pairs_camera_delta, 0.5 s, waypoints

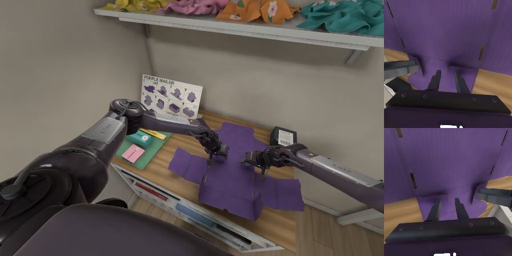R 280 185 761, -32 32 89, -90 -41 -17, 33. L 169 158 787, 47 52 71, -83 -2 56, 34. Base. Camera 725, 0 -67 -74

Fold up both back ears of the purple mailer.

R: position x=+45 y=-13 z=-29 rotation rx=-11.8 ry=+14.1 rz=-8.1 grip=+1 | L: position x=-40 y=-35 z=-9 rotation rx=+0.0 ry=-17.1 rz=+10.3 grip=+1 | base forward=-1 left=+0 turn_left=+0.0
